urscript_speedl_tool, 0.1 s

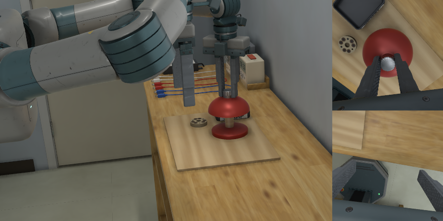R 8 402 1211, 0 100 0, 14 0 -99, 128. L 140 527 1546, 0 100 0, 86 0 -51, 29. Camera 1423, -3 35 94, 100 8 0

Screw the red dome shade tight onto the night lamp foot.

speedl(in_tool([0.000, 0.000, 0.000, 0.00, 0.00, 0.00]), a=5) # right
rq_move(0) # right
speedl(in_tool([0.001, 0.006, 0.000, 0.00, 0.00, 2.00]), a=5) # left
rq_move(255) # left
